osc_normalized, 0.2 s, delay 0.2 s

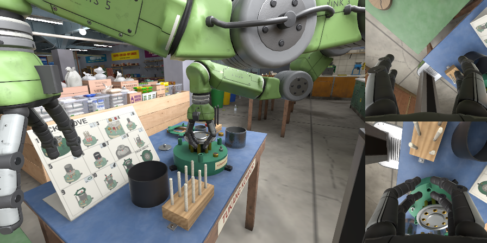R 379 -8 924, 0 0 -100, 96 28 0, 18, tips 18 -17 147, 18 16 147, -18 16 147, -18 -16 147. L 381 469 1061, 0 0 -100, 64 -77 0, 126, tips 18 74 147, 18 -74 147, -18 -74 147, -18 74 147. Base. Camera 111 544 1186, 51 -82 -28, -85 -52 -4

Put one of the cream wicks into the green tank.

[0.009, 0.011, -0.003, 0.000, 0.000, 0.000, 0.71, 0.000, 0.000, 0.000, 0.000, 0.000, 0.000, 0.000, 0.000, 0.000, 0.000, 0.000, 0.000, 0.010, 0.013, -0.009, 0.000, 0.000, 0.000, -1.00, 0.000, 0.000, 0.000, 0.000, 0.000, 0.000, 0.000, 0.000, 0.000, 0.000, 0.000, 0.000, 0.000, 0.000, 0.000]
